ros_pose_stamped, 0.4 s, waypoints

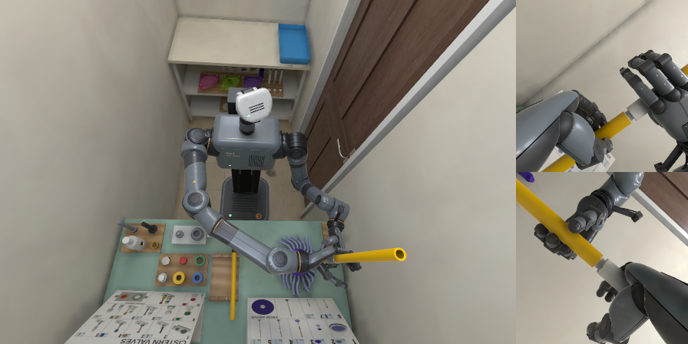R 602 328 1331, 61 79 0, -79 61 -1, 43, tips 16 16 124, 26 74 124, 6 77 125, -15 78 121. L 551 289 1226, 58 -82 2, -82 -58 0, 13, tips 18 -33 121, 25 -63 124, 6 -62 126, -14 -63 122. Base. Camera 616 6 2051, -44 5 -90, -1 100 6
right_pose: {position: {x: 0.6020, y: 0.3277, z: 1.3313}, orientation: {x: -0.315, y: 0.635, z: 0.309, w: 0.635}}
right_gripper: {position: 0.0434}
right_thumb: {thumb_x: 0.0164, thumb_y: 0.0161, thumb_z: 0.1236}
right_index: {index_x: 0.0261, index_y: 0.0744, index_z: 0.1242}
right_middle: {middle_x: 0.0056, middle_y: 0.0775, middle_z: 0.1246}
right_ring: {ring_x: -0.0153, ring_y: 0.0775, ring_z: 0.1208}
left_pose: {position: {x: 0.5508, y: 0.2885, z: 1.2257}, orientation: {x: 0.621, y: -0.320, z: 0.635, w: 0.331}}
left_gripper: {position: 0.0128}
left_thumb: {thumb_x: 0.0180, thumb_y: -0.0332, thumb_z: 0.1214}
left_index: {index_x: 0.0250, index_y: -0.0634, index_z: 0.1238}
left_middle: {middle_x: 0.0056, middle_y: -0.0615, middle_z: 0.1262}
left_ring: {ring_x: -0.0140, ring_y: -0.0628, ring_z: 0.1217}
base: {forward: 0.0000, left: 0.0000, turn_left: 0.000}

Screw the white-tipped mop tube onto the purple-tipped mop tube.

right_pose: {position: {x: 0.6018, y: 0.3374, z: 1.3302}, orientation: {x: -0.315, y: 0.634, z: 0.308, w: 0.636}}
right_gripper: {position: 0.0446}
right_thumb: {thumb_x: 0.0165, thumb_y: 0.0161, thumb_z: 0.1238}
right_index: {index_x: 0.0260, index_y: 0.0772, index_z: 0.1249}
right_middle: {middle_x: 0.0056, middle_y: 0.0780, middle_z: 0.1251}
right_ring: {ring_x: -0.0155, ring_y: 0.0774, ring_z: 0.1208}
left_pose: {position: {x: 0.5497, y: 0.2878, z: 1.2221}, orientation: {x: 0.624, y: -0.318, z: 0.631, w: 0.333}}
left_gripper: {position: 0.0000}
left_thumb: {thumb_x: 0.0230, thumb_y: -0.0772, thumb_z: 0.0953}
left_index: {index_x: 0.0228, index_y: -0.0355, index_z: 0.1101}
left_middle: {middle_x: 0.0056, middle_y: -0.0379, middle_z: 0.1136}
left_ring: {ring_x: -0.0130, ring_y: -0.0516, ring_z: 0.1176}
